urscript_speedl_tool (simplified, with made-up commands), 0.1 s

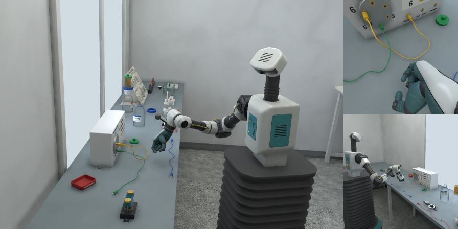R -31 817 1753, -5 77 -64, -59 50 64, 14, tips 17 26 107, 17 67 108, 6 43 74, -10 41 65, -22 39 60. Base. Camera 896, 2 32 95, 100 -5 0

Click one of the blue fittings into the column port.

speedl(in_tool([-0.029, -0.069, 0.038, -0.13, -0.36, -0.93]), a=5)
rq_move(217)
set_thumb([0.000, 0.000, 0.000])
set_index([0.000, 0.000, 0.000])
set_middle([0.000, 0.000, 0.000])
set_ring([0.000, 0.000, 0.000])
set_little([0.000, 0.000, 0.000])
set_base([0.000, 0.000, 0.00])
